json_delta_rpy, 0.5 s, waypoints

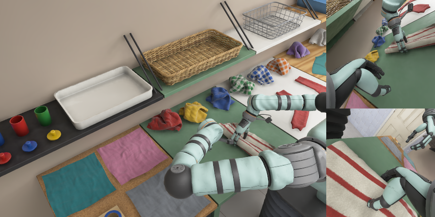R 445 -39 16, 0 0 -100, 1 100 0, 56, tips 12 5 104, 18 73 105, 3 74 105. L 440 171 131, 0 0 -100, -76 65 0, 29, tips 13 -19 104, 18 -60 105, 3 -60 106. Base. Camera -129 776 1028, 63 -43 -65, -58 -81 -4

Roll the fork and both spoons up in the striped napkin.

{"right": {"rotation": {"roll": 0.0, "pitch": 0.0, "yaw": -0.2}, "grip": 0.48, "thumb": {"thumb_x": 0.0, "thumb_y": 9.0, "thumb_z": 0.0}, "index": {"index_x": 0.0, "index_y": -9.5, "index_z": 0.0}, "middle": {"middle_x": 0.0, "middle_y": -9.5, "middle_z": 0.0}}, "left": {"position": {"x": -0.5, "y": 0.1, "z": 0.2}, "rotation": {"roll": 0.2, "pitch": -0.1, "yaw": -0.4}, "thumb": {"thumb_x": 0.0, "thumb_y": -0.1, "thumb_z": 0.0}, "index": {"index_x": 0.0, "index_y": 0.2, "index_z": 0.0}, "middle": {"middle_x": 0.1, "middle_y": 0.7, "middle_z": 0.3}}, "base": {"forward": 0.3, "left": 0.1, "turn_left": 0.0}}
